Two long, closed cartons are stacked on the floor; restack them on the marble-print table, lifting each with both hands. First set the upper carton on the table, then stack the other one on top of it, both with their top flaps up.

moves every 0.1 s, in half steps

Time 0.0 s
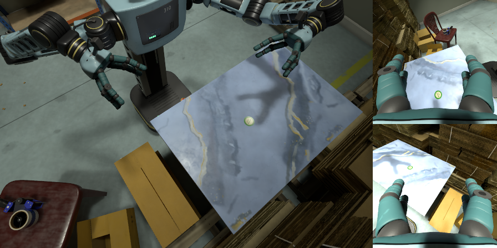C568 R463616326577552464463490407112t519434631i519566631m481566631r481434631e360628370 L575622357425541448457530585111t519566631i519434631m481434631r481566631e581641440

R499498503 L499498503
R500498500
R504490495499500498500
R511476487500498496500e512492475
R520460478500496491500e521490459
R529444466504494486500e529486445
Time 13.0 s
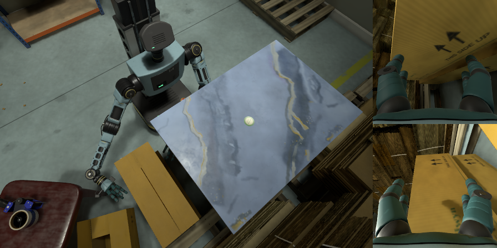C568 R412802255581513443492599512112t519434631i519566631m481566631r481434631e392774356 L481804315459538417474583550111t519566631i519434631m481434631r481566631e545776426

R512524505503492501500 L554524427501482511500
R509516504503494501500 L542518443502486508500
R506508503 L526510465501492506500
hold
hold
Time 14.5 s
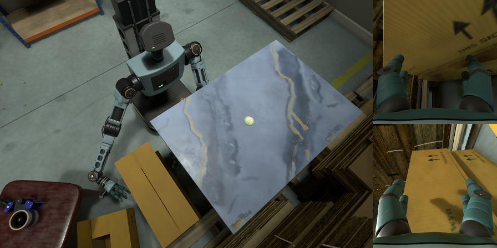C568 R417806255584513447492599512112t519434631i519566631m481566631r481434631e395772352 L487807303464537415466580550111t519566631i519434631m481434631r481566631e539771418

R550498509496500497500 L479496457
R538498516 L473496467
R527498517 L470498475
R517498514 L481496486
R509496509
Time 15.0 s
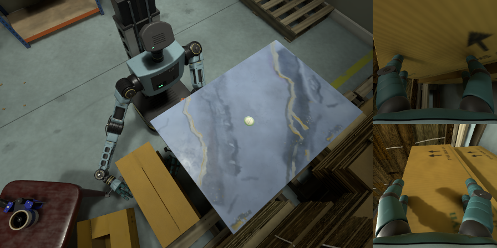C568 R424806257583511446493599510112t519434631i519566631m481566631r481434631e397778358 L483807296464538415465579550111t518567631i519433631m481434631r481566631e531766411

R509490509 L489486497
R508478510 L486476499
R499460514 L478456505t502498501i500501501
R488442525m500498501r500498499 L468438513499502498500e513498502
R470428541499500498500r500497499 L453424526499504498500t502497501e516500505
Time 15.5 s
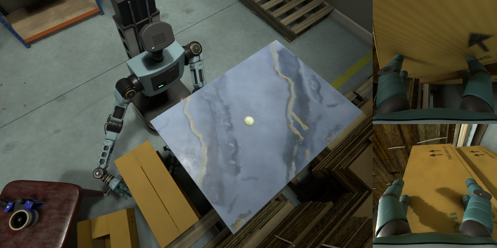C568 R423800258583512446493599511112t519434631i519566631m481568630r481436632e394779362 L482802297464538415465579550111t518568630i519433631m481434631r481566631e533766412

R452422558497502499500m500497501e459512566 L440418535497506499500t502497501i500502500
R438426570497502499500m500496502r500496499e458510573 L427420545497508499500
R430434577497502499500e461506574 L419428549497510499500t503496502
R426442582499502498500e462502573 L417434552497512499500i500502501
R425446584499502498500m500496501r500496498e466500571 L414442556499512498500i500502501
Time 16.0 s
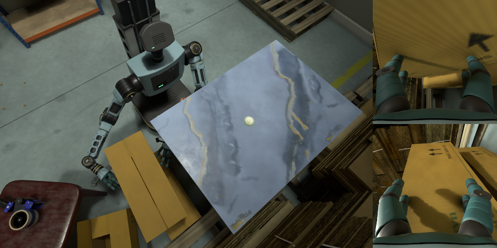C568 R408786272581512443494599511112t519434631i519566631m481567631r481435632e384780377 L469787306460539417468579552111t518568630i519433630m481434631r481566631e537767414

R424450585499502498500e471498568 L413446557500510500500t503495502
R424452585499502498500 L411450558500510500500t503495502i500503502
R423454588499502498500 L410452561498510501500t503494502
R425456589m500496502 L412452564498508501500
R431458586496500497500m500496502 L415454565498508501500
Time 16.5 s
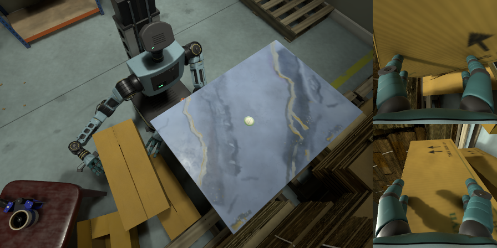C568 R389776289579512440494599512112t519434631i519566631m481567631r481434631e378778391 L453778320454539420473579555111t518567631i519433631m481434631r481566631e534769414

R439462579496500497500 L420456562e463504495
R451468568 L430462555498504501500t502494502i500504501
R464472554m500496502 L443468545
R483482535 L461478528t503493502
R497488520r500497499 Li500505502
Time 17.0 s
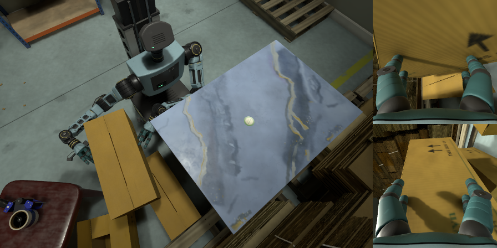C568 R376770302579511439495599511112t519434631i519566631m481566631r481434631e375776398 L441771331452539421475580555111t518567631i519433630m481434631r481566631e529770414

Rm500496501
hold
R511498503 Lt503493503i500506503
Li500507503
R511496503 L489494497t503492503
R511490503e505498502 L489488497e488490495
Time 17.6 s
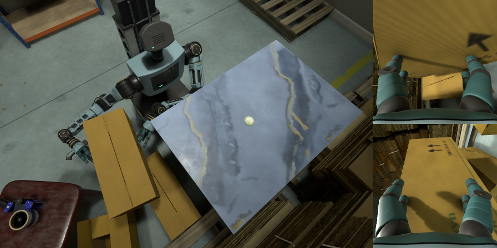C568 R376769303579511440495599511112t519434631i519566631m481566631r481433631e375775399 L440771332452539422475579555111t518567631i519432631m481434631r481566631e529771414

R511482503e505490502 L489480497t504492503i500507503e488482495
R511474503e507480501 L489470497i500508503e488472495
R512464505r500498499e507472501 L490462499e486464496
R514456504m500496502e505462502 L490454499e486456496
R514446504e505456502 L490444499t504491503i500508502e486450496
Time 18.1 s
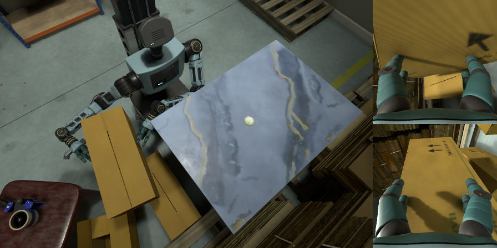C568 R376762303579511440495599512112t519434631i519566631m481566631r481434631e375770399 L440764332452539422475580555111t519567631i519433631m481434631r481566631e529765414

R513440502e503452501 L487436498i500509502e485444494
R511436503e503452501 L487434498e485442493
R511438503e503452501 L489436497t503490503i500509503e485444494
R512444505e505454502 L489442497e486446496
R512446505r500498500e505454502 L489444497e486448496
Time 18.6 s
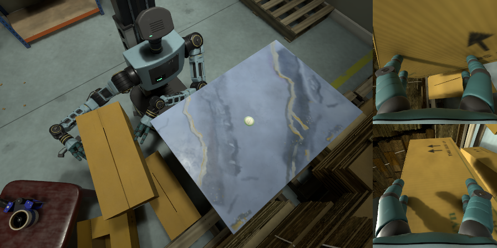C568 R376751303579511439495599512112t519434631i519566631m481566631r481434631e374758399 L440752332452539422475580555111t519567631i519433630m481434631r481566631e529753414

R512446505e505454502 L490444499t503489503i500510504e486448496
R514448504e505454502 L490446499e487448498
R514448504e505454502 L489444497i500511504e487448498
R514446504e505454502 L489444497e486448496
R514446504e504454500 L489444497t503489504e485448497
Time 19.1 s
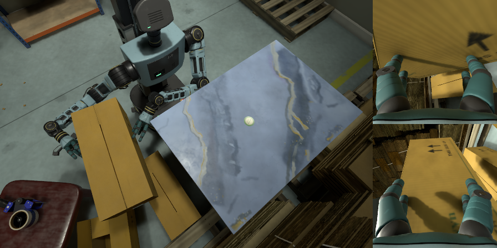C568 R376740303579511439495599512112t519434631i519566631m481566631r481434631e374747399 L440741332452539422475580555111t519567630i519432630m481434631r481566631e529742414

R514446504e505454502 L489444497i500512505e485448497
R514448504e507454501 L489446497e485448497
R512446505r500499499e505454502 L489444497i500513505e486446496
R512448505m500496501e505454502 L490444499e486448496
R514448504e505454502 L490444499e486448496
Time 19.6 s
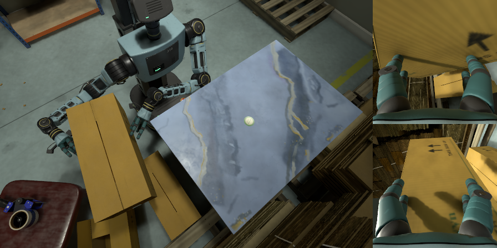C568 R376728303579511439495599512112t519434631i519566631m481566631r481434631e374736399 L440729332452539422475580555111t519567631i519433631m481434631r481566631e529731414

R514448504e507454501 L490446499t503488504i500513504e485448497
R514446504r500499499e507452501 L489444497e486446496
R512444505e504452500 L489442497i500513504e486444496
R512444505e504452500 L487442498e486446496
R514444504m500495502e504452500 L488442500i500513504e486446496
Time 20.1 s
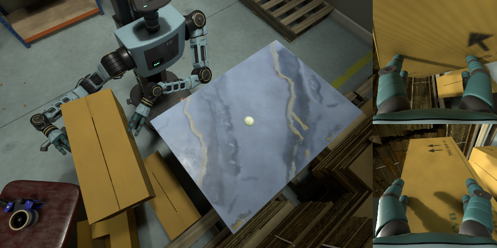C568 R376716303579511439495599512112t519434631i519566631m481567631r481434631e375725399 L440718331452539422475580555111t519567631i519433631m481434631r481566631e529719414

R514444504e504452500 L490442499t503487504e486446496
R514444504e505452502 L490442499e486446496
R514446504e505452502 L489444497i500514504e486446496
R512448505e505452502 L489444497e485446497
R512446505m500494503e505452502 L488444500t503487504e485446497
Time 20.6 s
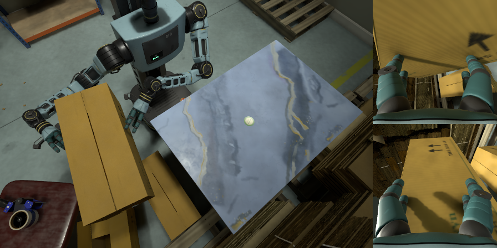C568 R376705303579511439495599511112t519434631i519566631m481567631r481434631e374713399 L440706331452539422475580555111t519567631i519434631m481434631r481566631e529708414

R514446504e505452502 L488444500e486446496
R514444504r500498500e504452500 L488442500e486446496
R514446504e504454500 L489444497e486446496
R514446504e504454500 L489444497e485446494
R514448504m500494502e505454502 L489446497e486448496
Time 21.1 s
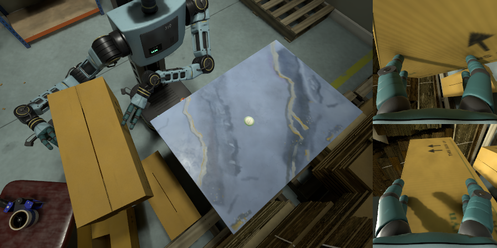C568 R376695303579511439495599511112t519434631i519566631m481566631r481434631e374702399 L440696331452539422475579555111t519566631i519434631m481434631r481566631e529697414

R514452504e507456501 L488450500e485448497
R514458504e509456500 L488458500e486450499
R514468504m500494502e507466501 L490466499e486460499
R512478505e507480501 L489476497e485474497
R512488505r500499500
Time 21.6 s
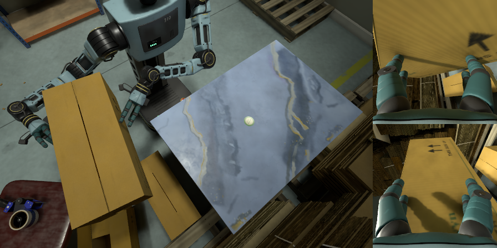C568 R376687303579511440495599511112t519434631i519566631m481566631r481434631e375693399 L440688331452539421475580555111t519566631i519434631m481434631r481566631e529688414

hold
hold
R528476501 L504474495
R545454494 L522452490
R568432483499496498500r500499499 L545430482500496500500t502487504
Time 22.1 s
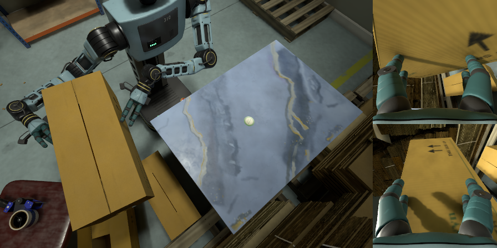C568 R379682302579511440495599511112t519434631i519566631m481566631r481434631e375693399 L443684331452539422475579555111t519566631i519434631m481434631r481566631e531687414

R589420474499492498500 L563418477500494500500
R606420469499488498500 L578418476499490498500
R621426470497484499500 L589424479499488498500t502489503
R631438476496482497500m500493502 L601438488499488498500e553470501
R640450485498480496500 L607450496499488498500t502490503
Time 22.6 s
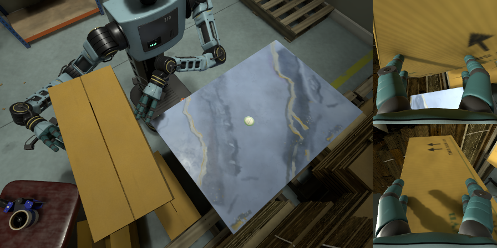C568 R401668295584511447494599512112t519434631i519566631m481566631r481433631e373691393 L463669327457541419472579554111t518564632i519434631m481434631r481566631e541680413

R645460494498480496500 L614462504499488498500
R649470501499480498500 L616470512499488498500t503491502
R649476510499482498500 L617476518499490498500t503492502i500513503
R650480516499484498500 L619482521499490498500
R648482521498484496500 L620486523499492498500i500512503
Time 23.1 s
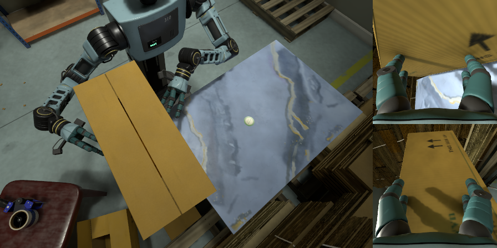C568 R430663294590511457493599511112t519434631i519566631m481566631r481433631e374691387 L491664331463541416468579552111t519564631i519435631m481434631r481566631e557679422

R649484526498484496500 L620488528499492498500t502493503e567492564
R649486530499484498500r500500501 L619490530e565488569
R648488533499486498500 L620492532499494498500i500511504e563486577
R648490537499486498500 L619492535499494498500t502493502i500510504
R646492538499488498500m500493503 L619494535t502494502
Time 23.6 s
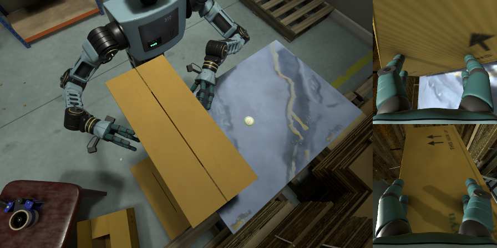C568 R457661298593510465493599510112t519434631i519566631m481566631r481434632e374689379 L516662337467540415466579551111t519564632i519436631m481434631r481566631e572677439

R646494541499488498500r500500499 L619494538499496498500
R645494544499488498500 L618496536t502495502i500510503
R639496545499490498500m500492503 L613498536500498500500i500509503
R631496544499490498500 L606498535500498500500t502495501
R617498543 L592500531t502496501i500508503
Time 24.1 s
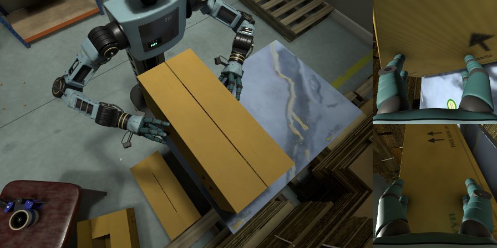C568 R488661306596509472493599510112t519434631i519566631m481567631r481434631e375680364 L545661347468540414465579550111t518565632i519436632m481434631r481566631e580673459

R606498540499494498500 L582500528
R604500539499494498500m500491504 L582502528i500508503
R608500539500492500500m500490504 L587504530i500507502
R620502544r500499500 L598506533500498500500t503497501
R631502547499492498500 L608508539
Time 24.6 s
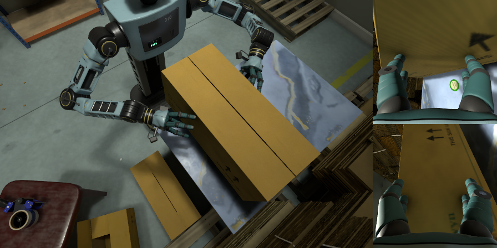C568 R510662312597510477492599510112t519434631i519566631m481566631r481433631e386680350 L567662354468539414464579549111t518565631i519436632m481434631r481566631e581670471

R637504550 L614510542500500500500t503497501i500506502
R638506552499492498500 L615512544t503497501i500505502
R631512551499494498500r500500501 L607518542500500500500
R620516548499494498500 L595522537500500500500t502498501i500504502
R601524543r500501501 L578528530
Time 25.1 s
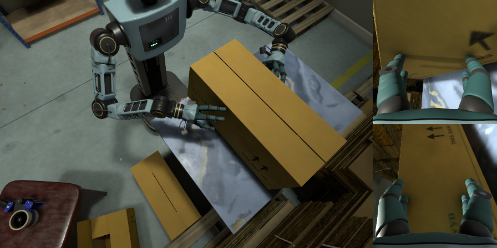C568 R536665321598510481492599510112t519434631i519566631m481566631r481433631e414693348 L593665364467538413463580548111t519565632i519436632m481434631r481566631e581669478

R582530537 L559532525i500504501
R562536530499498498500m500491502 L538538516i500503501
R545538523 L520542507502500499500t502499501
R529538516r500502500 L505542502t501499500i500502501
R516536509m500490503 L495538496
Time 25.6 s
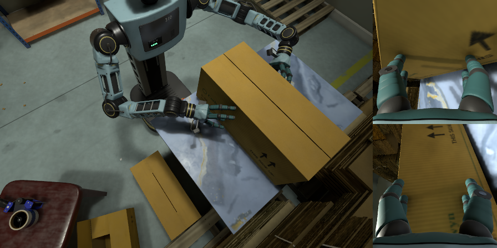C568 R546673325598509482492599509112t519434631i519566631m481567630r481433631e423697352 L602674368467537413463579548111t519565632i519436632m481434631r481566631e580672478

R508528507 L491528496i500501500
R504518503 L491518496i500501500
R497510499 L494510501
R494506494m500490504 L500508504t502500500i500501500e503496501
R490502490r500503501 L507504508i500500501
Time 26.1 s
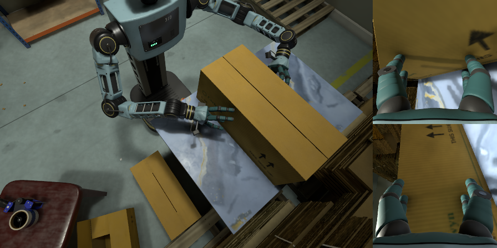C568 R546676325598509483492599509112t519434631i519566631m481562632r481434631e422697353 L602677368467538413463579548111t520565631i519436632m481434631r481566631e579673478

R486500487 L510500510i500499500
R488498491m500499501r500500501 L508496510t500501500
R491498496m500506498r500499500 Lt499501500i500499499
Rm500508497 Li500499499
Lt499500500
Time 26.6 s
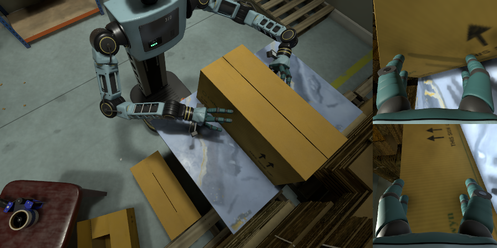C568 R544676324598509482493599509112t519434631i519566631m481563632r481434631e421697352 L604677370468538413463579549111t519566631i519435631m481434631r481566631e579672479

L498498501
Rm500502499
hold
R497500499
R495500498
hold
R496500500 L496498500
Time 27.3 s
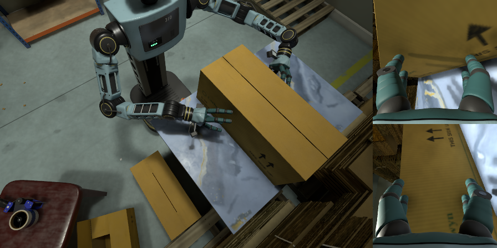C568 R544676324598509482493599509112t519434631i519566631m481566631r481434631e420697352 L604677370468538413463579549111t519566631i519434631m481434631r481566631e579672479

hold
hold
hold
R483496493504500503500 L503500526502504508500
R468494488506500506500e474484487 L506506552504508516500
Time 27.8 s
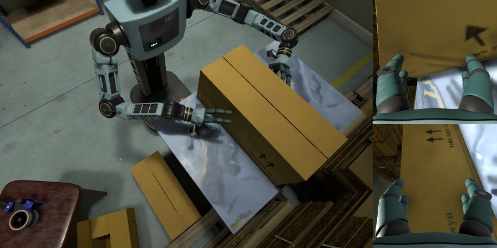C568 R543676323598510482492599510112t519434631i519566631m481566631r481434631e420697352 L604677372466538414462578550111t519566631i519434631m481434631r481566631e579672479

R455492488509502509500e465482485 L497512586510512526500
R450490491510502510500 L483518607513516532500
R446488493511504512500 L466522621515518535500
R445488496512504514500 L455526623516520537500
R447488495512504514500 L446526614516520537500
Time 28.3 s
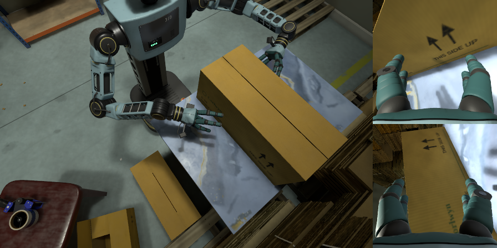C568 R532674321596520481484597518112t519434631i519566631m481566631r481434631e411693349 L599682395448535422451562561111t519566631i519434631m481434631r481566631e577668493

R448490497511502512500 L441526605515520535500e475484559
R447490495509502513500 L435526597516520533500e470496553
R443492495509504513500 L427528595516520533500
R436492492509504513500 L416532592517522532500
R431494490512504514500 L405534589518522533500
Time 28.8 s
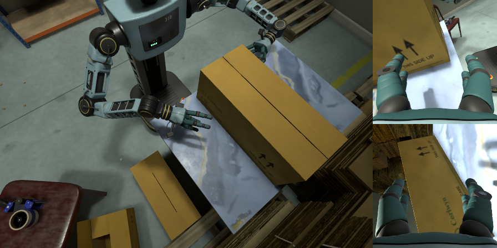C568 R519673319593531481475593526112t519434631i519566631m481566631r481434631e402688348 L584688415430528434447542574111t519566631i519434631m481434631r481566631e569668505

R423494485512504514500 L393536579518524533500
R417498482512504514500 L384536568518524533500e451520540
R412500477510504515500 L376534552519524531500e456514536
R409502475510506515500 L370534537520524528500e464508529
R407506471509506516500 L365532517518522524500e472506520
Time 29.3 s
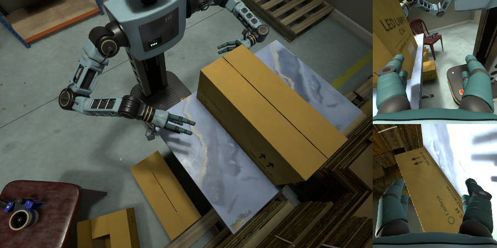C568 R501673315589542480466587535112t519434631i519566631m481566631r481434631e387678349 L559696427416519450453520586111t519566631i519434631m481434631r481566631e559672514

R407508467508506514500 L365530499519520522500
R407510464507504512500 L365526483518518515500
R408512461506504511500 L368522467516516512500
R407516460503506510500 L370518455515514507500e520508478
R408518457502506508500 L374514446514512504500e527514467
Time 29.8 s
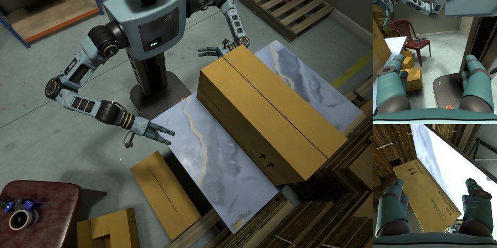C568 R482676307584550479461583540112t519434631i519566631m481566631r481434631e375672356 L530701422408515463463504593111t519566631i519434631m481434631r481566631e558674513

R409520454501506506500 L377510438513510499500
R411520453501506506500 L380506431511508496500
R412522452500506504500 L383502425511504492500
R414524451498506505500 L387500418510502490500
R415526453497506504500 L389496415510500485500
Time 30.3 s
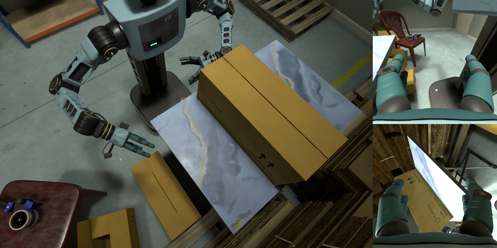C568 R465680298582553477459581542112t519434631i519566631m481566631r481434631e373678364 L507703408407520469468497595111t519566631i519434631m481434631r481566631e561684501

R417528452496508502500 L391492414509498484500
R418528451496508500500 L396488414510496481500
R421528452496508500500 L398486414509494479500
R422526454496506500500 L404484416508494477500
R424526453495506498500 L405482418506492474500
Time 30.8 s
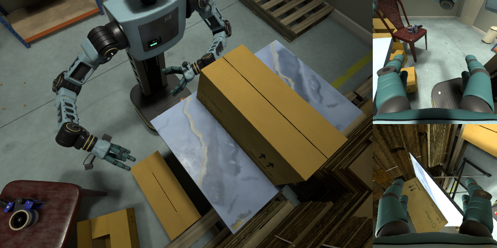C568 R446686286580552471461582541112t519434631i519566631m481566631r481434631e373681368 L483701387412537470466494594111t519566631i519434631m481434631r481566631e559698476

R424528453494506497500 L406478419507490471500e461530355
R423528451492508498500 L406474419508486468500e451518349
R423530451491508496500 L405468422508484464500e450498338
R423532451491508496500 L405466427507482459500e443476333
R426532452490508494500 L409464434505480459500
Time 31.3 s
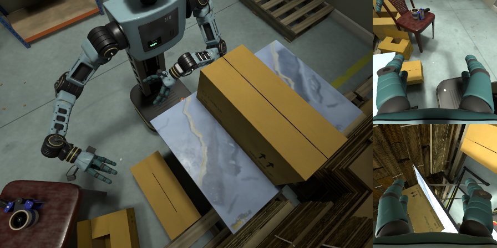C568 R429693275580548464466586538112t519434631i519566631m481566631r481434631e374684368 L464697370427559466456498590111t519566631i519434631m481434631r481566631e549701443

R432530455490506494500 L417464445505478459500
R443524463490506494500 L431466458503480464500
R454518470491506496500 L447470470502482471500
R473510483 L468480483501488481500
hold
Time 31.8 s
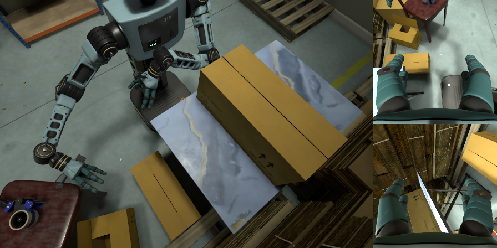C568 R418698267581542459470589534112t519434631i519566631m481566631r481434631e376684366 L452691362447575460446506584111t519566631i519434631m481434631r481566631e535692420

L496494500
R501498502500500500500
L499498503
hold
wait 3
R503496505 L504500503
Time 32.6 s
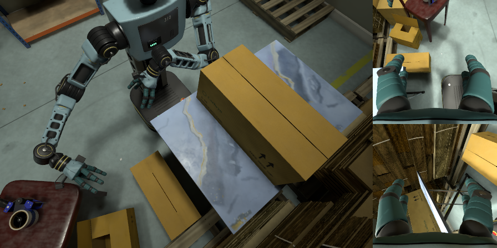C568 R418698267581542459470589534112t519434631i519566631m481566631r481434631e376684366 L451691362447575460446507584111t519566631i519434631m481434631r481566631e535691419

hold
hold
hold
hold
L499502503
R501504502e502510499 L499508503e502506499
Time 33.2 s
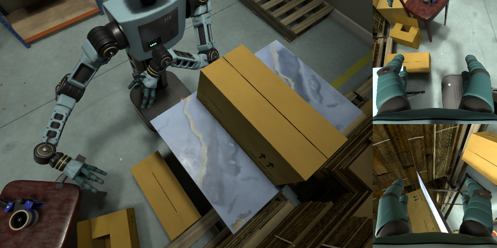C568 R419698267581542459470589534112t519434631i519566631m481566631r481434631e376684366 L452691362447575460446507584111t519566631i519434631m481434631r481566631e535691419

R501514502e502520499 L501518502e502518499
R501528502e502532499 L501528502e501530497
R501538502e500542500 L501538502e499542498
R501548502e500550500 L499550503e500550500
R499558503e502554499 L499560503e499556503
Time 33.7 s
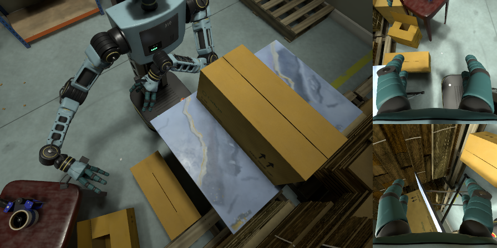C568 R419706267581542459471589534112t519434631i519566631m481566631r481434631e377691366 L452699362447575460446507584111t519566631i519434631m481434631r481566631e535698419

R499562503e503556501 L501562502e500558504
R501560502e503556501 L501560502e500556504
R501554502e502554499 L502556504e501554502
R501552502e500552500 L502554504e500552500
R502548504e500552500 L499550503e499552498
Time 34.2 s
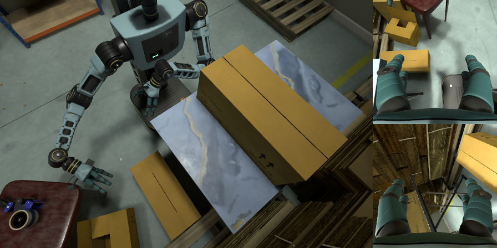C568 R419719267581542459471589534112t519434631i519566631m481566631r481434631e377703366 L452712362447575460446507584111t519566631i519434631m481434631r481566631e535710420

R502550504e500552500 L499550503e499552498
R499550503e500552500 L499552503e499552498
R499550503e500552500 L501550502e499552498
R499550503e502552499 L501552502e500552500
R501548502e502552499 L501548502e499550498
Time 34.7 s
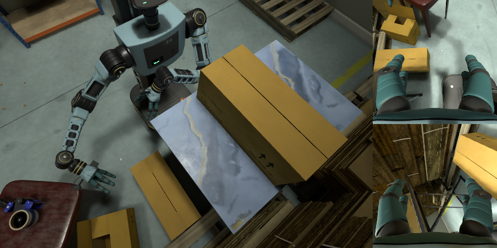C568 R419730267581542459471589534112t519434631i519566631m481566631r481434631e377715366 L452724362447575460446507584111t519566631i519434631m481434631r481566631e535721420

R501550502e502552499 L501550502e500552500
R501548502e499550498 L501548502e499550498
R501548502e500550500 L501550502e499552498
R501548502e500552500 L499550503e499552498
R501552502e502554499 L499554503e500554500
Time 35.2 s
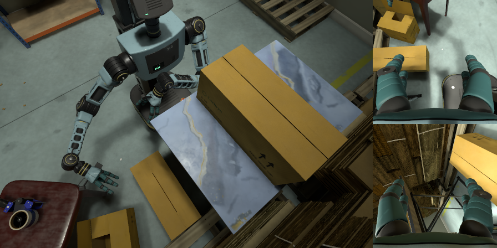C568 R419741267581543459470589534112t519434631i519566631m481566631r481434631e377726366 L452735362447575460446507584111t519566631i519434631m481434631r481566631e535732420

R499550503e502554499 L499552503e499552498
R499550503e500552500 L501550502e499552498
R501550502e500552500 L501550502e499552498
R501550502e500552500 L501552502e500552500
R501550502e502552499 L500552500e500552500
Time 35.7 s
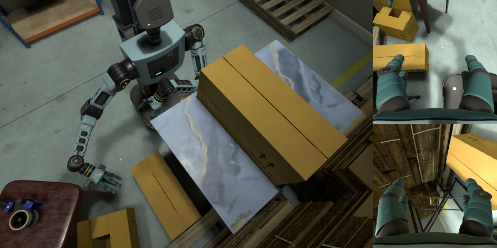C568 R419753267581542459471589534112t519434631i519566631m481566631r481434631e377737366 L452746362447575460446507584111t519566631i519434631m481434631r481566631e535744420

R501544502e499550498 L500546500e499550498
R500536500e499548498 L501538502e496546493
R498524501e499536498 L501526502e497536495
R499512503e499520498
R499504503 L499504503
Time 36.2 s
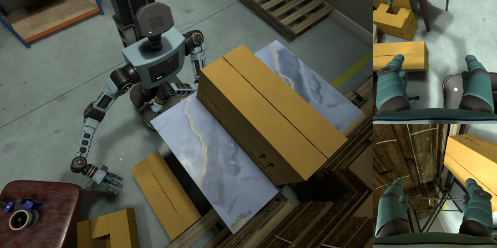C568 R419759267581543459471589534112t519434631i519566631m481566631r481434631e377746366 L452753362447575460446507584111t519566631i519434631m481434631r481566631e535752419

hold
hold
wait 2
R501500502 L501502502
R501506502e500508500 L501508502e500508500
R501516502e500518500 L501516502e500516500
